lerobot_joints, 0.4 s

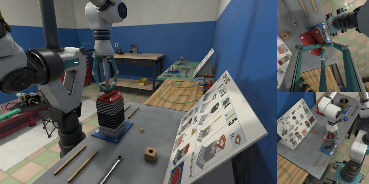R joints 153 22 -113 127 -44 67 135, 269 14 184, 0 0 -100, -61 79 0, 9, tips 0 -10 199, 10 6 199, -9 6 199. Torso joints 259. Camera 612 -451 392, -37 86 -36, 92 39 -2
{"j1.pos": 153.2, "j2.pos": 22.3, "j3.pos": -112.8, "j4.pos": 126.6, "j5.pos": -43.8, "j6.pos": 66.8, "j7.pos": 135.4, "grip.pos": 5, "thumb_x.pos": 0.0, "thumb_y.pos": -10.4, "thumb_z.pos": 199.0, "index_x.pos": 9.6, "index_y.pos": 6.0, "index_z.pos": 198.8, "middle_x.pos": -8.7, "middle_y.pos": 5.8, "middle_z.pos": 198.8, "t1.pos": 259.2}

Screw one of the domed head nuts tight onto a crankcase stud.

{"j1.pos": 145.0, "j2.pos": 24.1, "j3.pos": -103.6, "j4.pos": 125.2, "j5.pos": -48.7, "j6.pos": 74.0, "j7.pos": 105.1, "grip.pos": 6, "thumb_x.pos": 0.0, "thumb_y.pos": -11.5, "thumb_z.pos": 199.0, "index_x.pos": 10.4, "index_y.pos": 6.1, "index_z.pos": 198.8, "middle_x.pos": -10.4, "middle_y.pos": 6.3, "middle_z.pos": 199.1, "t1.pos": 259.3}
